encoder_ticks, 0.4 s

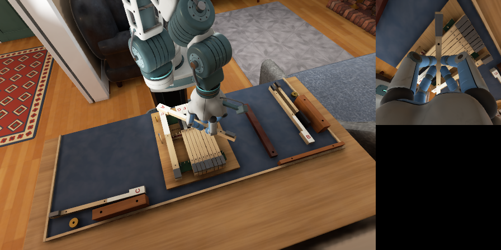R joints 20 -43 -5 136 0 49 115, 447 48 132, 0 0 -100, -2 -100 0, 16, tips 0 -17 156, 18 0 156, 0 18 156, -17 0 157. Torso joints 539. Base. Camera 751 -75 621, -55 11 -83, 29 96 -6
2271,1553,1995,3595,2045,2603,3357,16,0,-17,156,18,0,156,0,18,156,-17,0,157,539,0,0,2048

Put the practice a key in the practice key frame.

2335,1637,2011,3586,2051,2597,3620,2,0,-1,146,-10,0,139,0,-9,140,11,0,139,540,0,0,2048
